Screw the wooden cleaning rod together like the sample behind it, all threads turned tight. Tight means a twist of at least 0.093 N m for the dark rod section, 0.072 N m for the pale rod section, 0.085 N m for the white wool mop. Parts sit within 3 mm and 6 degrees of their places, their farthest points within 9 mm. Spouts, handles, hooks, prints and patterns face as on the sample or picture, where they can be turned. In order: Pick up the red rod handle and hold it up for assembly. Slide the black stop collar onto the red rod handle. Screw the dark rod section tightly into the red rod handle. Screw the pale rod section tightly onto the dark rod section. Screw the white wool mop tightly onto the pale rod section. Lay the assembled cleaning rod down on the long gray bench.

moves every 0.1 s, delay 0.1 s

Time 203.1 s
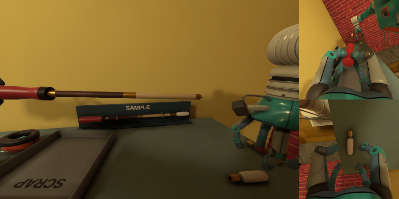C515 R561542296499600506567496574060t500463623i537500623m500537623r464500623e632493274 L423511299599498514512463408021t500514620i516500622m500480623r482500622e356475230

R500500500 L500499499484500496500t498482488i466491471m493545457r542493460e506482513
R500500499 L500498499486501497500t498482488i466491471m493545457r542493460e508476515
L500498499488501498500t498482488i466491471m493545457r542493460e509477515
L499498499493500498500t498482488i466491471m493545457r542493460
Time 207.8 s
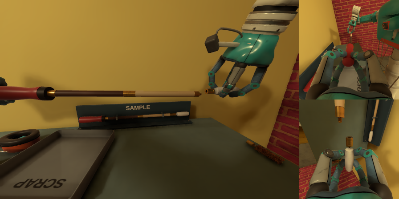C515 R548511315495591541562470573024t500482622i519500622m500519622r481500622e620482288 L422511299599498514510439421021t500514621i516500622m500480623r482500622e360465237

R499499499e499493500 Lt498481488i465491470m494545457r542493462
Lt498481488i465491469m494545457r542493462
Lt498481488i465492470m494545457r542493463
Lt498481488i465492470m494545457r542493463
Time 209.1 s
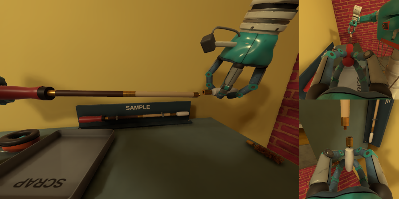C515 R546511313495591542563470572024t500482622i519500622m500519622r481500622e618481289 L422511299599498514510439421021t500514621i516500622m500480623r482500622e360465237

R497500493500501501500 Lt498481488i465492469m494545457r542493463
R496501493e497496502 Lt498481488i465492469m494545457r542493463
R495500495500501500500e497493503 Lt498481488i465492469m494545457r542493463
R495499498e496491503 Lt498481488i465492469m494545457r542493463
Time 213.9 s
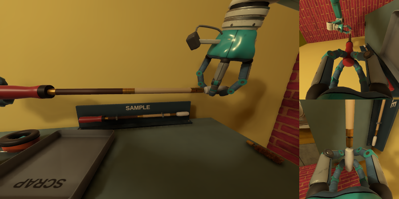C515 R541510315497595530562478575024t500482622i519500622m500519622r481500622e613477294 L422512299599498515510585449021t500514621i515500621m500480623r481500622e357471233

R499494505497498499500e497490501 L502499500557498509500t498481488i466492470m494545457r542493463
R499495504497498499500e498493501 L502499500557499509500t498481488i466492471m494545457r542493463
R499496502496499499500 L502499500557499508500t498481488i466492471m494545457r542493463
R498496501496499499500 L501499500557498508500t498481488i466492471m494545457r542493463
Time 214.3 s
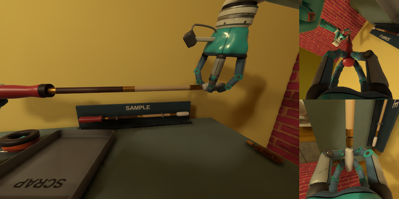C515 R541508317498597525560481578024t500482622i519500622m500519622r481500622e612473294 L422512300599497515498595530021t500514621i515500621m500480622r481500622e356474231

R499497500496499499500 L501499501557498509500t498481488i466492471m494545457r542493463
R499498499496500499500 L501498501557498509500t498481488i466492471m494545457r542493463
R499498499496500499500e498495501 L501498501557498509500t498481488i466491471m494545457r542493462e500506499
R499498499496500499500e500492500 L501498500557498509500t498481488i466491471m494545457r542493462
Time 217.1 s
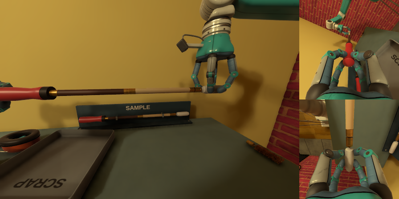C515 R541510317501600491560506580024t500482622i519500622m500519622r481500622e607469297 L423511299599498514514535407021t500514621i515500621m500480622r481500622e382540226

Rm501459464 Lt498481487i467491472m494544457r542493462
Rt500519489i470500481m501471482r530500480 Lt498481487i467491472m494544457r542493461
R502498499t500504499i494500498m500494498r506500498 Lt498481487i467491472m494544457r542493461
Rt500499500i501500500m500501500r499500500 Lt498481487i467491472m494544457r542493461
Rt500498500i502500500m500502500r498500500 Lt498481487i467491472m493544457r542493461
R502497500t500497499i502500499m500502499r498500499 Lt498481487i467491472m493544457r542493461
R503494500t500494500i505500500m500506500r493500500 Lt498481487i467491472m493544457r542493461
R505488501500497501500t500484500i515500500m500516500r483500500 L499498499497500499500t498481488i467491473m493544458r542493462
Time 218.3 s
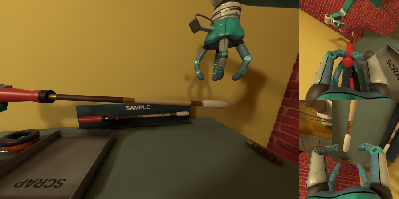C515 R545500318494599491542511590060t500463623i537500623m500537623r462500623e610466294 L423511299599498514514514402021t500514621i516500622m500480623r482500622e381539225

R512483502504460519500 L500498499446501490500t498481488i466491471m494545457r542493463
R513485501506459520500r501500500 L500498499444501490500t498481488i466491471m494545457r542493463
R513487501509460520500 L501498499443501490500t498481487i466491471m494545457r542493463
R514490501511461520500 L501498499444501490500t498481487i466491471m494545457r542493463
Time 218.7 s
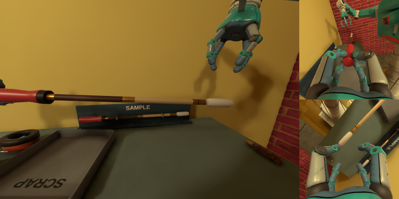C515 R550493319472595488482507598060t500463623i537500623m500537623r463500623e619469288 L422511299599498514509437423021t500514621i516500622m500480623r482500622e374533222

R514493500513462520500 L500498499444501490500t498481487i466491471m494545457r542493463
R514495500515463520500 L500498499444501490500t498481487i466491471m494545457r542493463
R515496500518463521500 L500498499443502490500t498481487i466491471m494544458r542493463
R515498500520464521500 L501498499444502490500t498480487i466491471m494544458r542493463
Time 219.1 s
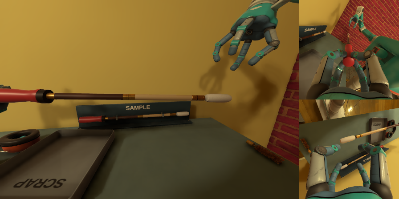C515 R555491320452587487435475572060t500463623i537500623m500537623r463500623e626475282 L423511299599497514497400496021t500515621i515500622m500480622r482500622e367525220

R514501500522466521500 L500498500444501491500t498480487i466491471m493544458r542493462e485473498
R513503499524468521500 L500498499444501491500t498480487i467491472m493544458r543493459
R513505499526469521500 L500498499444502491500t498480487i467491473m493544459r544494457
R512506499528471521500 L501498499444502490500t498480487i467491473m493544459r544493458
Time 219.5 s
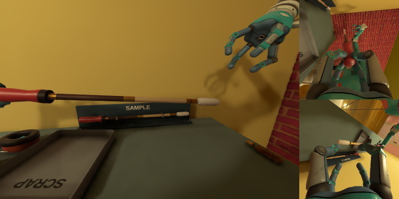C515 R561491320433573486426436520060t500463623i537500623m500537623r463500623e632484275 L422511299599497515487431572021t500515621i515500621m500480622r481500623e360514219

R511508499529473522500e506529485 L500498500444502490500t498480487i467491474m493544459r544493459
R510510498531474521500 L500498499444502491500t498480487i467491474m493544459r544493459
R508511497533476521500 L500498499444502491500t498481487i468491473m493544458r544493457
R506512498534478522500 L500498499443502491500t498481487i468491473m493544458r544494456
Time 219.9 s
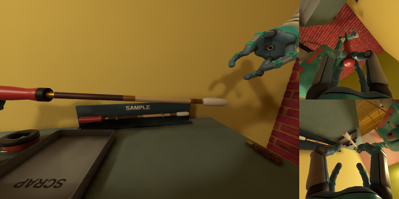C515 R565495320419556486452421462060t500463623i537500623m500537623r463500623e634497269 L422511299599497515486509599021t500514621i515500621m500480622r481500623e357504220

R505513498535480522500 L500498500443502491500t498481487i468491473m493544458r544494456
R503514497536483521500 L500498500444502491500t498481488i468491474m493544458r544494456
R500514497537485521500 L500498499444501490500t498482488i468491474m493545457r545494455
R497514497538487521500 L500498499444502490500t498482488i468491474m493545457r545494455
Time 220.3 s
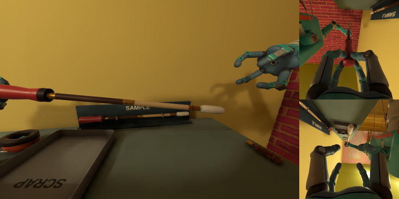C515 R567501319408536486491445417060t500463623i537500623m500537623r463500623e630515265 L422511299599497515494581559021t500514620i515500620m500479623r481500623e355495222

R494515496539489521500e477538491 L500498499444502491500t498482489i468491475m493545457r544494456
R491515496539492521500 L501498500443502491500t498482488i468491474m493545456r544493457
R488513496538495520500 L501498499443502490500t498482489i468491474m494545456r544493457
R486512497534497517500 L500498499444503490500t498482489i468491475m494545456r543493458
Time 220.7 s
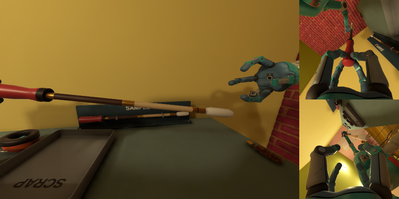C515 R564507318402514487513500401060t500463623i537500623m500537623r463500623e619532261 L422511299599497515506597478021t500514620i515500620m500479623r481500623e355488224

R485509497527498514500 L500498499444503490500t498482489i468491475m494545456r543493460
R488506497520499510500 L500498500444502491500t498482489i468491475m494545456r543493460
R492503498512500505500 L500498499443502491500t498482489i467491474m494545456r542493461
R496500499505500502500 L500498499444503490500t498482489i467491473m494545456r542493461
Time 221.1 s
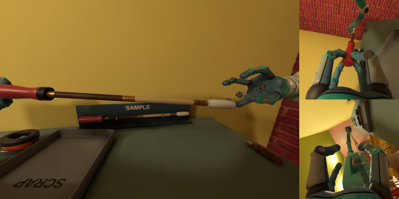C515 R558511317401500488511538408060t500463623i537500623m500537623r463500623e608543259 L422511299599497514514548413021t500514620i516500621m500479623r482500622e355484226

R499499499 L500498499443503490500t498482489i466491472m494545456r542493462
R500499499 L501498500450502491500t498482489i466491472m494545456r542493462
L500499499464501494500t498482489i466491472m494545456r542493462
L501499499477501495500t498482488i466491472m494545455r542493462e501491506
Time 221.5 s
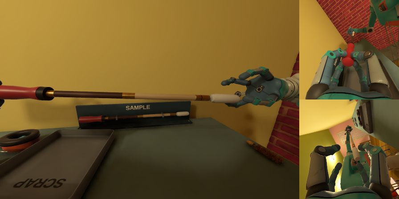C515 R558511317401500488511540409060t500463623i537500623m500537623r463500623e607544259 L422511299599496514512472405021t500514620i516500622m500479623r482500622e355480228

Re500500499 L501499499483501496500t498481488i466491472m494545456r542493462e504481512
L501498500484501496500t498481488i466491471m494545456r542493462e507473517
Re502500500 L500498499484501496500t498481488i466491471m494545456r542493462e509470519
L500498499486501497500t498481488i465491471m494545456r542493462e510473518
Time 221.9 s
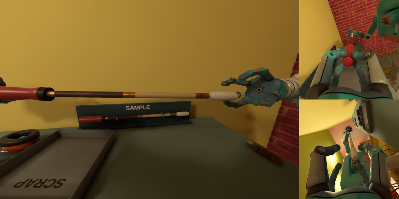C515 R558512317401500488511540409060t500463623i537500623m500537623r463500623e606544259 L423511299599495514509447415021t500514620i516500622m500480623r482500622e357473232

L500498499489501498500t498481488i466491471m494545456r542493462e510477516
L500499499493500498500t498481488i465491471m494545457r542493462
Lt498481488i465491471m494545457r542493462
Lt498481488i465491471m494545457r542493462
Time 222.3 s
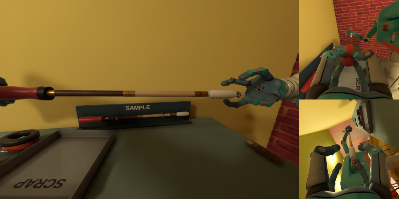C515 R558512317401500488511540409060t500463623i537500623m500537623r463500623e607543258 L422511299599496514508436424021t500514621i516500622m500480622r482500622e361464239

Lt498481488i465491471m494545457r542493462
Rt500503500i497500500m500497500r503500500 Lt498481488i465491471m494545457r542493462
R499499496t500510500i490500500m500490500r510500500 Lt498481488i465491471m494545457r542493463
R496500492t500508498i487500497m500488497r513500497 Lt498481488i465491471m494545457r542493463
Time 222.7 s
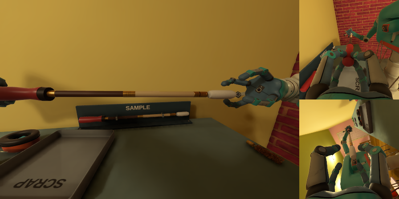C515 R558512317401500488511540409058t500465623i536500623m500536623r464500623e607543258 L422511299599496514508436424021t500514621i516500622m500480622r482500622e361464238

R490502489t500501500i498500500m500499500r502500500 Lt498481488i465491471m494545457r542493463
R484502487t500502501i497500501m500497501r503500501 Lt498481488i465491471m494545457r542493463
R480501488t500513497i483500494m500483495r517500494 Lt498481488i465491471m494545457r542493463
R480500491t500501501i499500501m500499501r501500501 Lt498481488i465491471m494545457r541493463
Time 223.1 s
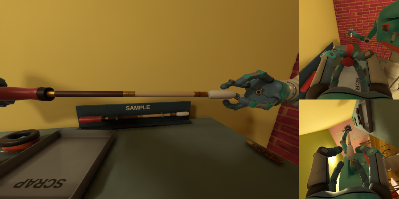C515 R553513312401500488511540409045t500471623i528500623m500529623r472500623e605546255 L422511299599496514508436424021t500514621i516500622m500480622r482500622e361464238

R485500495t500507498i489500497m500490497r511500497 Lt498481488i465491471m494545457r541493463
R492499498t500495502i508500503m500507503r492500503 Lt498481488i465491471m494545457r541493463
R496499499 Lt498481488i465491471m494545457r541493463
Ri507500502m500506502r493500502 Lt498481488i465491471m494545457r541493463
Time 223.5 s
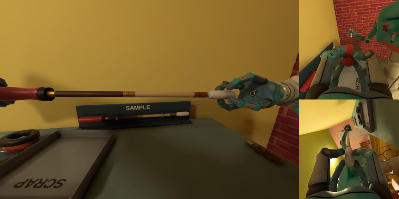C515 R547513311401500488511540409033t500476622i522500622m500523622r478500622e603548254 L422511299599496514508436424021t500514621i516500622m500480622r482500622e361464238

Lt498481488i465491470m494545457r541493463
Lt498481488i465491470m494545457r541493463
Rt500504500i497500500m500497500r504500500 Lt498481488i465491470m494545457r541493463
Rt500512500i488500500m500488500r512500500 Lt498481488i465491470m494545457r541493463
Rt500512500i488500500m500488500r512500500 Lt498481488i465491470m494545457r541493463
Rt500506499i493500499m500493499r506500499 Lt498481488i465491470m494545457r541493463
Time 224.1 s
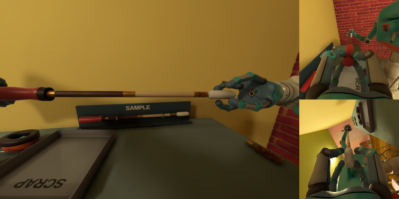C515 R547513311401500488511540409033t500477623i524500623m500524623r477500624e602548254 L422511299599496514508436424021t500514621i516500622m500480622r482500622e361464238

Rt500514493i480500489m500480489r521500489 Lt498481488i465491470m494545457r541493463
Rt500503499i495500498m500495498r505500498 Lt498481488i465491470m494545457r541493463
Rt500516491i478500487m500478487r522500487 Lt498481488i465491470m494545457r541493463
Rt500526482i464500471m500465472r536500471 Lt498481488i465491470m494545457r541493464
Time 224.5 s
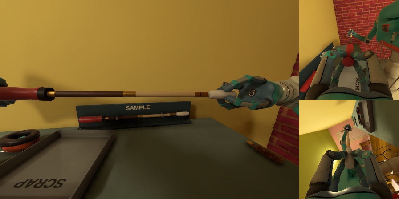C515 R547513311401500488511540409016t500485622i515500622m500515622r485500622e602548254 L423511299599496514508436424021t500514621i516500622m500480622r482500622e361464239

R501499499499500500500t500532474i459500459m500459460r541500459 L500498499501500499500t498481488i465491470m494545457r541493464
R501498500489500499500t500530475i460500461m500460461r540500460 L500498499512500501500t498481488i465491470m494545457r541493464
R501497501477500497500t500529476i461500463m500461463r539500462 L500499499527499503500t498481488i465491470m494545457r541493464
R500495503465500494500t500529477i461500464m500461464r539500463 L499499499542497505500t498481488i465491470m494545457r541493464
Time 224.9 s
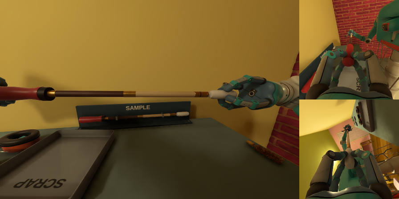C515 R547513311401499488511534407014t500487622i514500622m500514622r487500622e603548254 L423511299599496513508441420021t500514621i516500622m500480622r482500622e360464238

R499493505456500493500e520486506 L499499498551497506500t498481488i465491470m494545457r541493464e497505494
R499492506452500492500 L499500498555497507500t498481488i465491470m494545457r541493464
R500491507451500491500 L500500499556497508500t498481488i465491470m494545457r541493464
R499491507451501491500 L500500499557497508500t498481488i465491470m494545457r541493464
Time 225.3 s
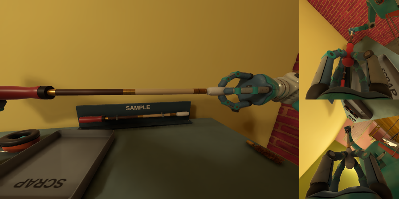C515 R546511313401501487512474404014t500487622i514500622m500514622r487500622e610543256 L423511299599495514514508401021t500514621i516500622m500480623r482500622e359467236

R499491507451501491500 L500500499557497508500t498481488i465491470m494545457r541493464
R499492506451501491500e518479508 L500500499556497508500t498481488i465491470m494545456r541493463e498506495
R499492506451502491500e519478508 L500500500556497509500t498481488i465491470m494545457r542493463
R500494504451502492500e517480505 L500499500556497509500t498481488i465491470m494545457r542493463
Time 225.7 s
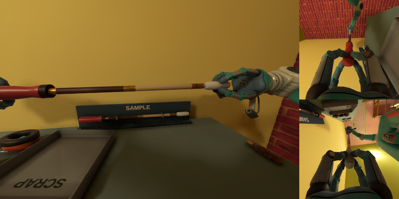C515 R546508316401503486505415447014t500487622i514500622m500514621r487500622e617535260 L423512299599496514512580441021t500514621i516500621m500480622r482500622e358471234

R500496502451502492500t500528477m500462465r538500464e516481504 L499500500557497509500t498481488i465491471m494545457r542493463
R500497501451502492500e516480502 L499499500557497509500t498481487i465491470m494545456r542493462
R500498500451502492500 L499499501556497508500t498481487i465491470m494545456r542493462
R501498499451502492500 L500498501557497508500t498481487i465491470m494545456r542493462
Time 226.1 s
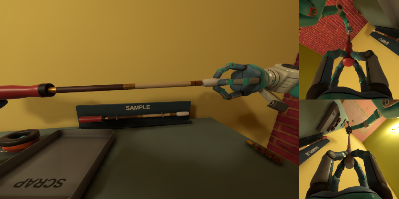C515 R545506318401504486494402517014t500487622i514500622m500514621r487500622e625526262 L423512299599496515501598520021t500514621i516500621m500480622r482500622e357474232

R501499499451502492500t500529477i461500463m500461464r539500463 L500499500557497509500t498481488i465491471m494545457r542493463
R501499499451502492500e509485501 L499498500557497509500t498481488i465491471m494545457r542493462e499506496
R500499499451502492500e505491501 L499497500556497509500t498481488i465491471m494545457r542493462
R500498499451502492500e500499500 L499497501557497508500t498481488i465491471m494545457r542493461
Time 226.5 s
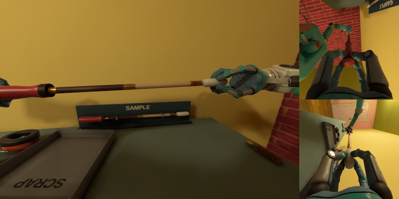C515 R545506318401504486486439578014t500487622i514500622m500514621r487500622e629519262 L423512300599495515490550586021t500514621i516500621m500480622r482500622e356478230

R501498499451502492500e499501500 L499498500556497508500t498481488i465491471m494545457r542493462
R501500499451502492500e500500500 L499498499556497508500t498481488i465491471m494545457r542493462
R501501499451501492500i461500464m500462465e500501500 L500497499557497508500t498481487i465491470m494545456r542493461
R501502499451501493500e499503500 L500497499557497508500t498481488i465491471m494545457r542493461
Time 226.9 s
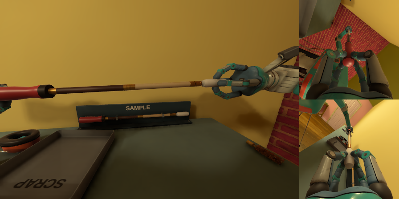C515 R545506318401504486486508599014t500487622i514500622m500514621r487500622e630519262 L422512300599495514485468594021t500514621i516500621m500480622r482500622e356481229

R501504499451502493500e499503498 L499497499556497508500t498481488i465491471m494545457r542493462
R501506499451502494500e498505497 L500497498556497508500t498481488i465491471m494545457r542493462
R501506499451501494500e497507498 L500497498557497508500t498481488i465491471m494545457r542493462
R501506499450500494500e496508498 L500498498557498507500t498481488i465491471m494545457r542493462
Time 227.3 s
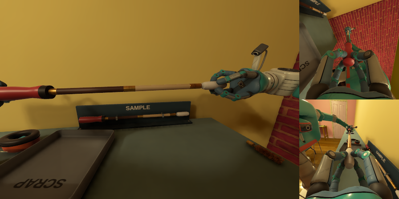C515 R545508318401502486492573568014t500487622i514500622m500514621r487500622e629520261 L422511300599496514491408538021t500514621i516500621m500480622r482500622e355485227

R501505500450500494500e497505498 L499498498556498507500t498481488i465491471m494545457r542493462
R501503499450501493500e499502498 L500498498557498507500t498481487i465491471m494545457r542493462
R501502499451500493500e500501499 L500498497557498508500t498481487i465491471m494545457r542493462
R501500499451500493500e500501500 L500499497557498508500t498481487i465491471m494544457r542493462e501522492
